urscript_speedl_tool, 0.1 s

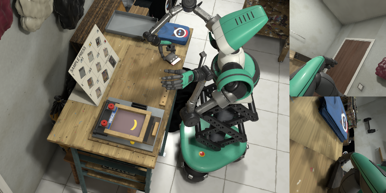R 216 1607 1637, 41 82 -39, 69 -1 72, 74, tips 15 5 125, 23 93 126, 6 94 125, -10 41 57, -21 40 52. L 138 1183 1072, -99 9 14, 17 44 88, 96, tips 15 12 123, 21 -106 124, 4 -106 125, -13 -107 122, -28 -104 102. Base. Camera 1640, 3 78 62, 100 -4 0

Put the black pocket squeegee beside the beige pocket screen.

speedl(in_tool([-0.055, -0.043, -0.061, -0.11, 0.16, -0.19]), a=5) # right
rq_move(98) # right
set_thumb([0.000, 0.000, 0.000]) # right
set_index([0.000, 0.000, 0.000]) # right
set_middle([0.000, 0.000, 0.000]) # right
set_ring([0.000, 0.000, 0.000]) # right
set_little([0.000, 0.000, 0.000]) # right
speedl(in_tool([0.000, 0.000, 0.000, 0.00, 0.00, 0.00]), a=5) # left
rq_move(0) # left
set_thumb([0.000, 0.000, 0.000]) # left
set_index([0.000, 0.000, 0.000]) # left
set_middle([0.000, 0.000, 0.000]) # left
set_ring([0.000, 0.000, 0.000]) # left
set_little([0.000, 0.000, 0.000]) # left
set_base([0.000, 0.000, 0.00])
